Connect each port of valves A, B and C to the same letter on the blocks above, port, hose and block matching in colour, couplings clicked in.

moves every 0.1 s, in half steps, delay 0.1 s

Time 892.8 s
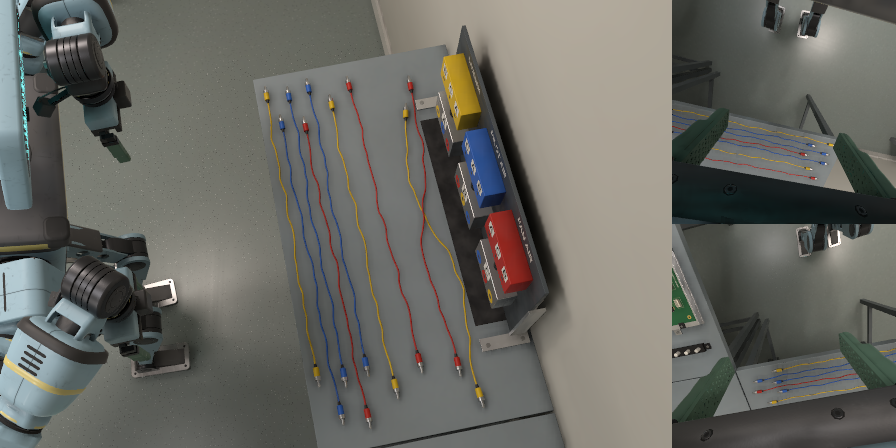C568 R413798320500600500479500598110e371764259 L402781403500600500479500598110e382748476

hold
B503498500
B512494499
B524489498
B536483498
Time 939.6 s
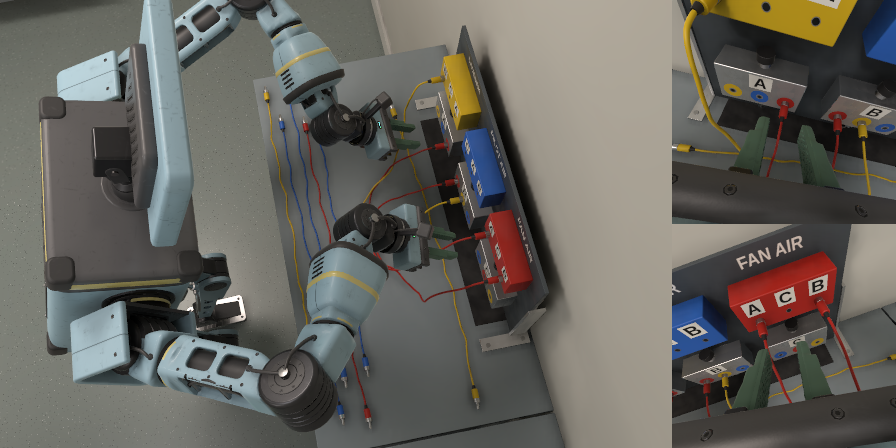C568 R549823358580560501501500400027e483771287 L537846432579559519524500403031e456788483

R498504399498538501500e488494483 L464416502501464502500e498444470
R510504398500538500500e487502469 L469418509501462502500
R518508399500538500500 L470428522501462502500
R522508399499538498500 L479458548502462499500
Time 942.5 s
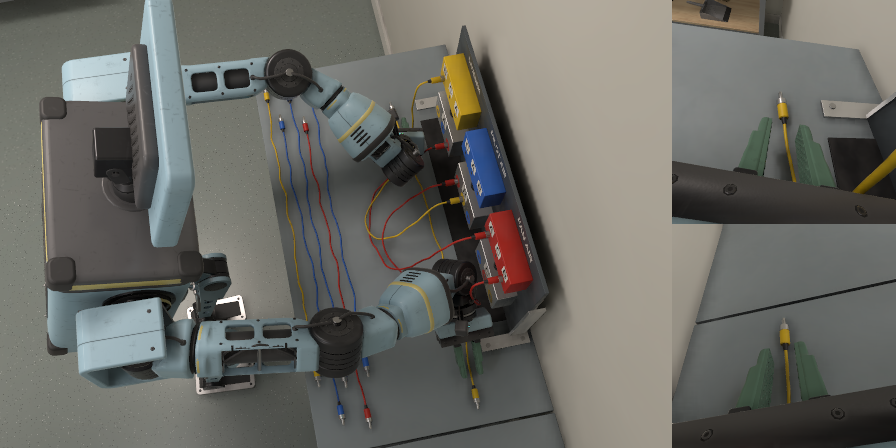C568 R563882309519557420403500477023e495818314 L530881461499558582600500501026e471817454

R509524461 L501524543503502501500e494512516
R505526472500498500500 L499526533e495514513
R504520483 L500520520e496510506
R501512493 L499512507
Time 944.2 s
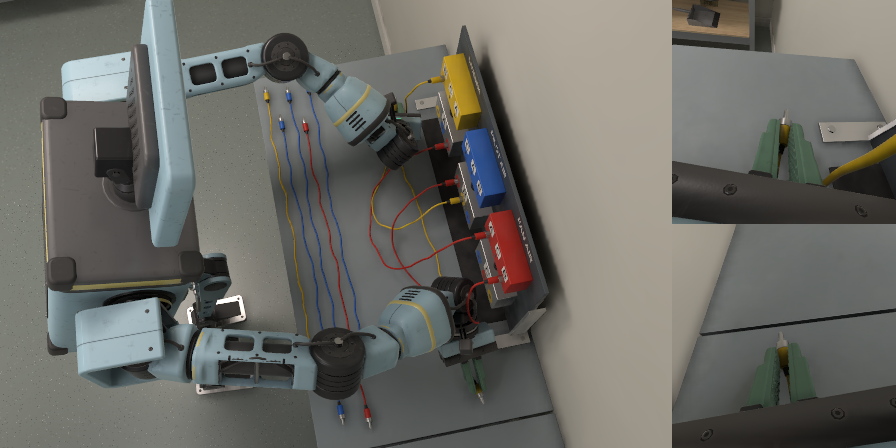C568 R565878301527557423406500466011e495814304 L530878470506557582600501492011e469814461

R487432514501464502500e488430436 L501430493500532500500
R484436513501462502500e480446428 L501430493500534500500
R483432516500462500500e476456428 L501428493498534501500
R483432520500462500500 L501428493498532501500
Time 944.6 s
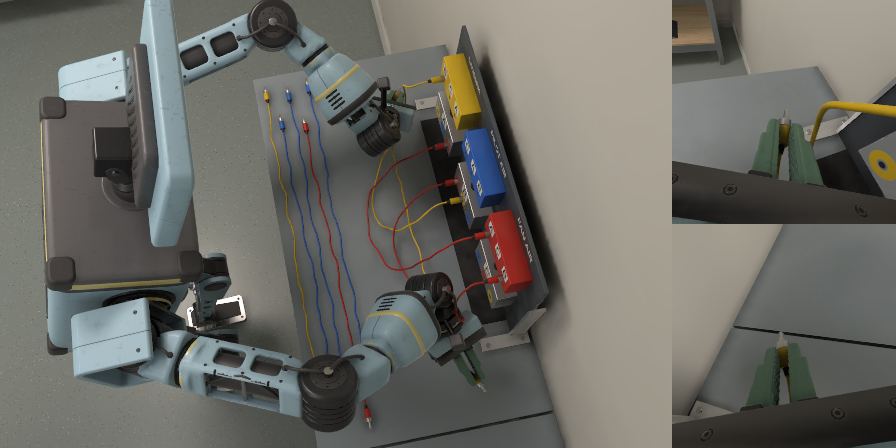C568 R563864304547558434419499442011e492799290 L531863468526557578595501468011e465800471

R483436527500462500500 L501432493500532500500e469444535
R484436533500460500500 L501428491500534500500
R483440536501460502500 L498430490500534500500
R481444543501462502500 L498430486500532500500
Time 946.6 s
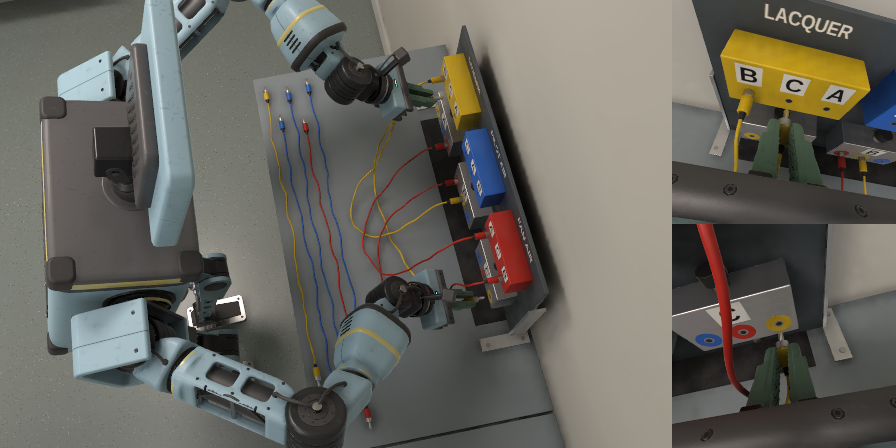C568 R563865345579559514517500401010e487798277 L546830445579559515518501402011e448780489

hold
hold
hold
hold
R509500501500498500500 L507498501
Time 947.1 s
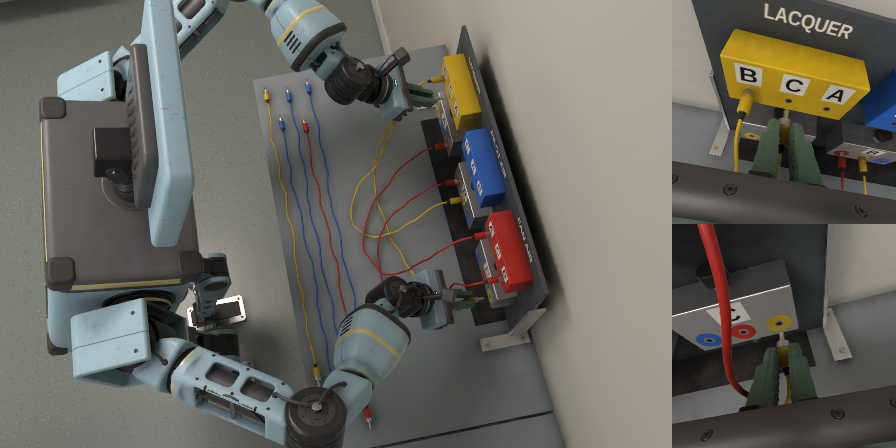C568 R563865345579559514517500401011e487797277 L546830445579559515518501402011e448781489

R517502504499498503500 L516498502
R521502504499498503500 L520500502
R524500505 L524502505
R528500505501500497500 L528502505501500497500e512500486
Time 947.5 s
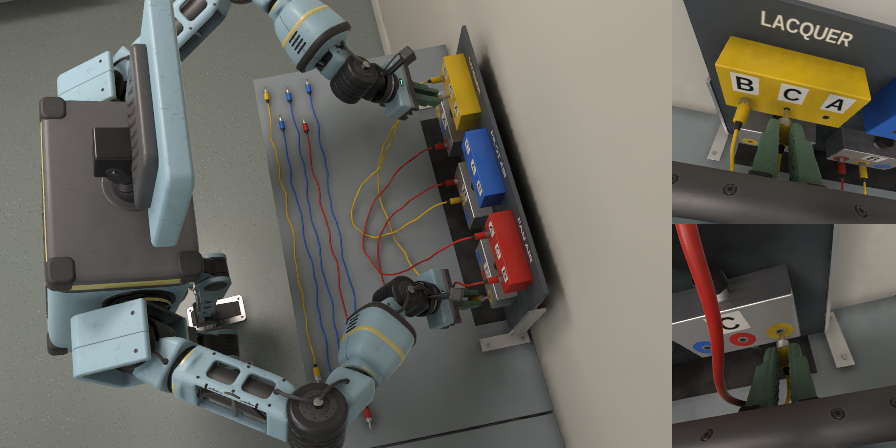C568 R567865346578560515519500402011e488797278 L550830445579559515518501402011e450781488

R535502507500500496500e509504522 L534500507500500496500
R542502506501500493500e509506522 L538500508501500493500
R547502508 L543502510
R547502508501500491500 L541502509501502493500
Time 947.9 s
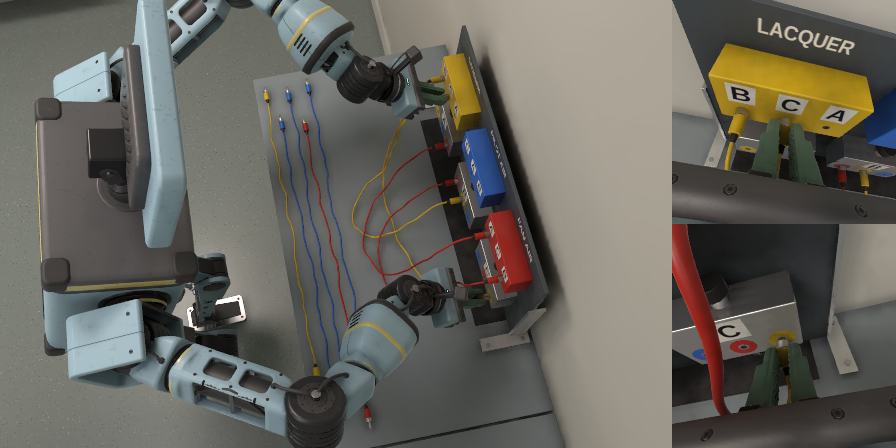C568 R568865346579560515518500402011e489797281 L553830445580558515518501402011e452781485

R547502508 L538502508
R547502508 L538502508501500493500
R542502506 L534502507
R518502501501500497500 L515500504500500496500
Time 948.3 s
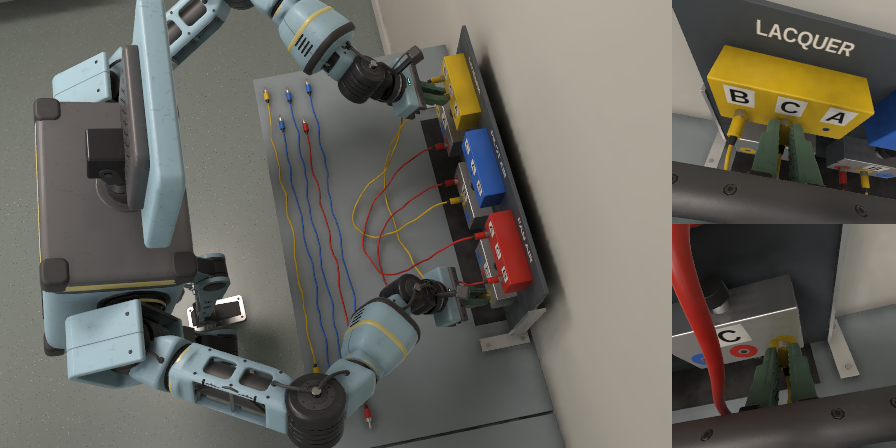C568 R570865347579559514518499402011e489798282 L553830445580558515518501402011e452782485

R499500498501500502500 L496500502498500501500
R495500498501500502500 L494500501
L494500501500500500500
hold
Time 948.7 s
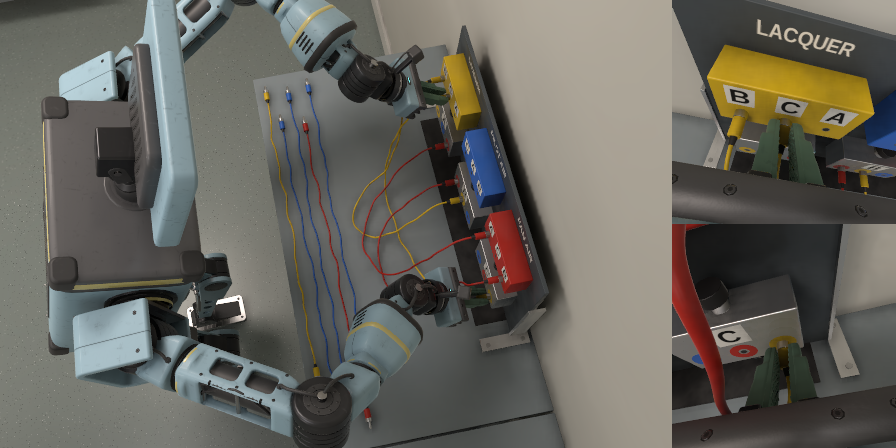C568 R570865347579560515519500402011e489797280 L553830445580559515518500402011e451781487

hold
R497502499500500500510 L496500500501500502510
hold
L496498500
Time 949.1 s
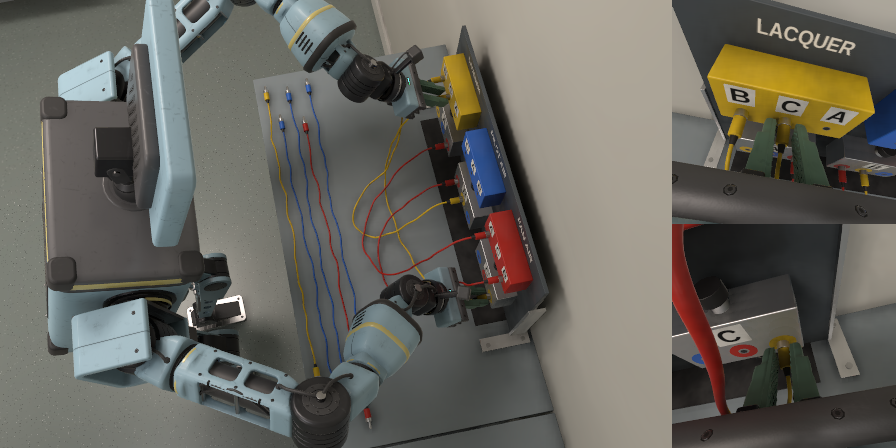C568 R569865347579560515519500402021e489797280 L553830446579559515518501402021e451781486

hold
R488492498 L490494498
R469478494 L472480495
R443466490 L452468495500494500500
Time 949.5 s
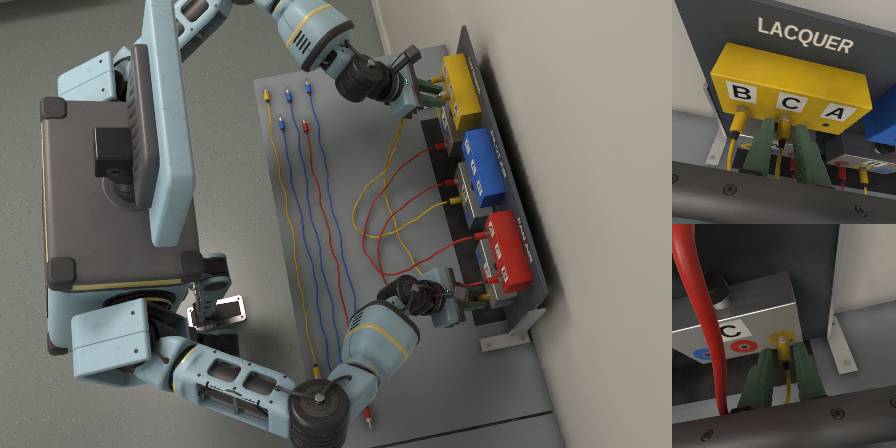C568 R567864346579560515519500402021e488797280 L551829445579559515518501402021e450780487

R419464485 L436464499500484500500
R414472482500506500500 L430470504500476500500
R422484481500516500500e485484480 L428482514500470500500e480472504
R436494484500526500500 L428498524500466500500e487478499
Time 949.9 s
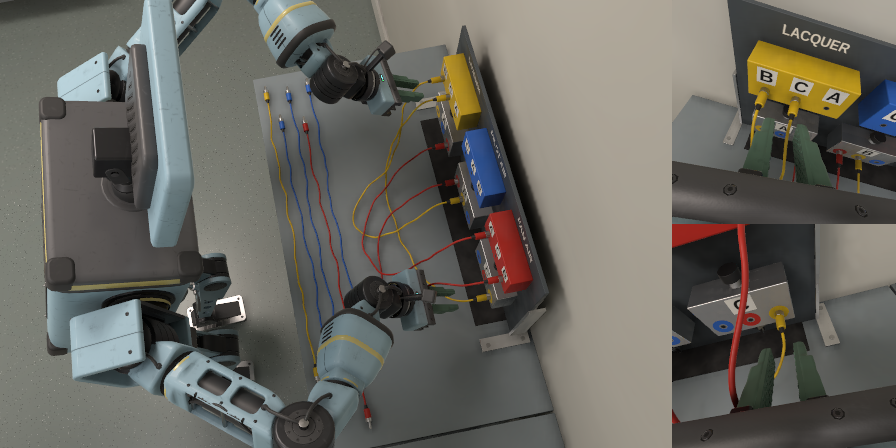C568 R551857343579560512516500401021e483793271 L537822445577559525530501405021e446776490

R451496486498532501500 L429512533500464500500
R457502486499536503500 L433526535501464502500
R459500485500536500500 L437530536501466502500
R456504484500536500500 L437536536501466502500
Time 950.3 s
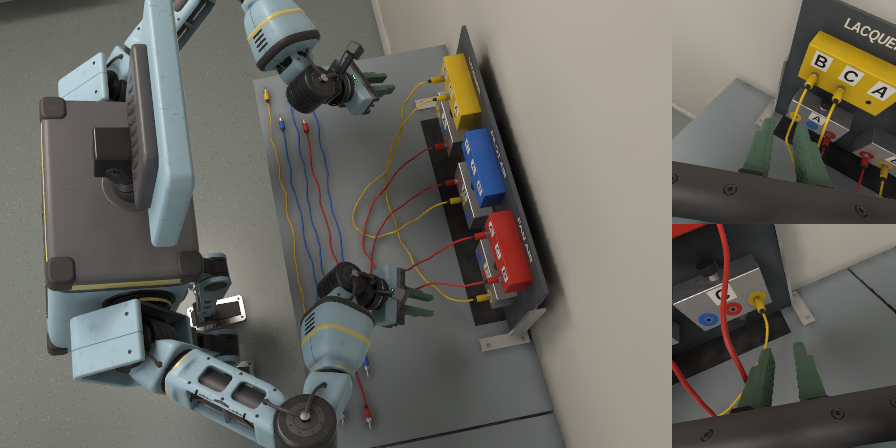C568 R540856339580560493492500400021e484791273 L522825452569558543553501415021e443773491

R457504486499538498500 L437538536500466500500
R457508486497538499500 L439538535502466499500
R457512486498536501500 L441542536501466502500e506510499
R459512485500536500500 L443544535501466502500
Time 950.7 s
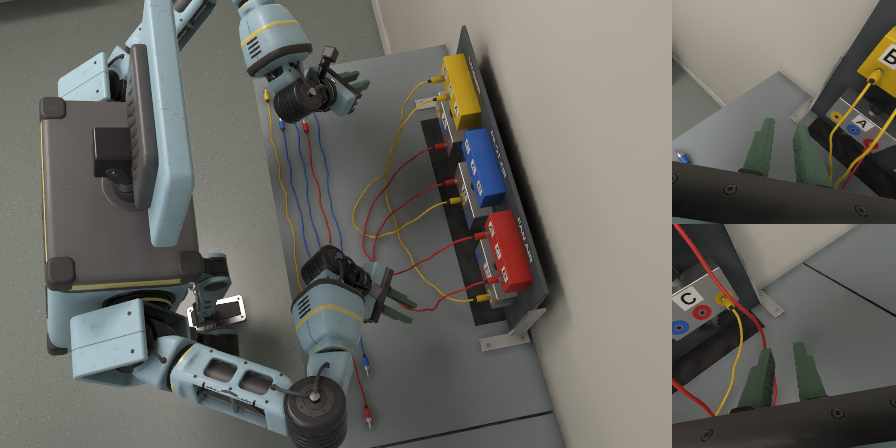C568 R530858336576559471465499406021e488793280 L509833460556558559572501431021e443775492

R459518485500536500500 L446544532500466500500
R460522487500536500500e515514539 L446550532500466500500
R461524486500538500500e513504546 L449552533500466500500
R462526488498538501500e512502549 L452554531500466500500
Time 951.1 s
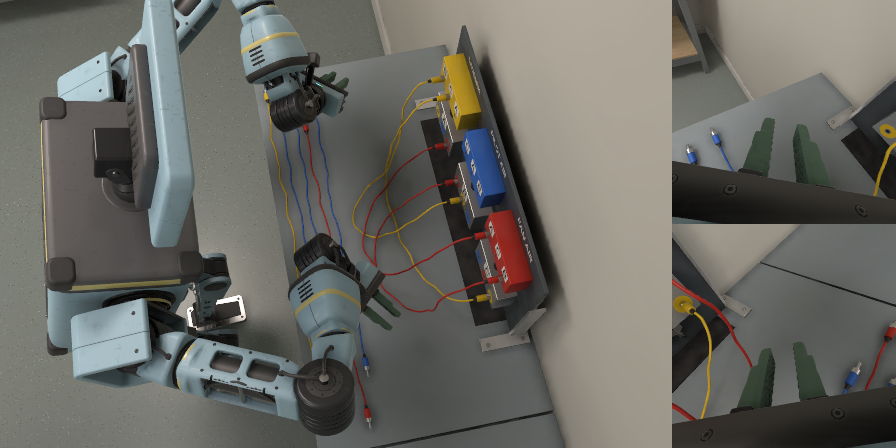C568 R521861333565559452441500419021e491797288 L497843467539558571587500452021e445780492

R462528488498536501500e510504544 L455558528501466502500
R464528487500536500500e508504538 L461560526503466501500
R464530487500536500500e507504536 L465562526502466499500
R465532489500536500500e506506534 L467564525500466500500
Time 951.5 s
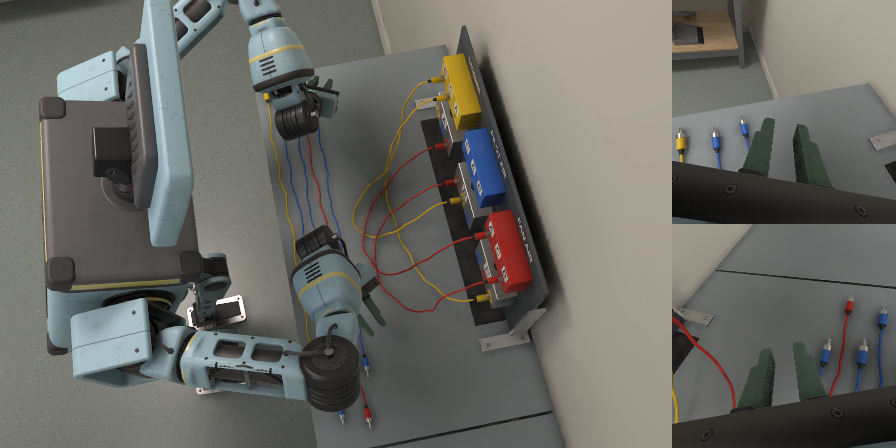C568 R513867330550558436421499438021e493797297 L488856473520557579597501475021e448788493

R470534491500536500500e505510537 L468566522500466500500
R478538494500538500500e504510535 L471568519500466500500
R485540496500538500500e504514535 L476570515500468500500
R490538498500534500500e503518527 L484562509500472500500
